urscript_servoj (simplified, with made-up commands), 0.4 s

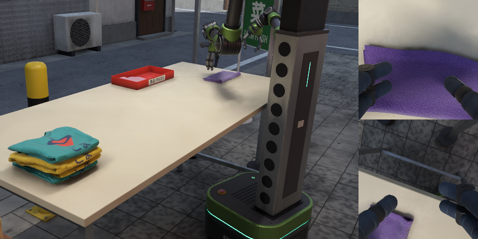R joints 36 -1 114 45 -92 114, 461 -379 147, 15 4 -99, -77 -63 -14, 47, tips 0 -33 146, 12 31 147, -12 31 147. L joints -31 7 93 25 -69 139, 474 -64 69, 0 0 -100, 36 -93 0, 59, tips 0 38 146, 12 -38 147, -12 -37 147. Torso joints 693. Base. Camera -1133 1636 603, 69 -63 -35, -66 -75 4
right: servoj([0.6223, -0.0219, 1.9952, 0.7819, -1.6111, 1.9949])
right: rq_move(160)
right: set_thumb([0.000, -0.033, 0.146])
right: set_index([0.012, 0.031, 0.147])
right: set_middle([-0.012, 0.031, 0.147])
left: servoj([-0.5376, 0.1249, 1.6276, 0.4377, -1.2053, 2.4306])
left: rq_move(136)
left: set_thumb([0.000, 0.038, 0.146])
left: set_index([0.012, -0.038, 0.147])
left: set_middle([-0.012, -0.037, 0.147])
set_torso([0.693])
set_base([0.000, 0.000, 0.0000])

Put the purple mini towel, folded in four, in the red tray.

right: set_thumb([0.000, -0.032, 0.146])
right: set_index([0.012, 0.032, 0.147])
right: set_middle([-0.012, 0.032, 0.147])
left: servoj([-0.6428, 0.1675, 1.4965, 0.4323, -1.1075, 2.4390])
left: set_middle([-0.012, -0.038, 0.146])
set_base([0.000, 0.000, 0.0001])
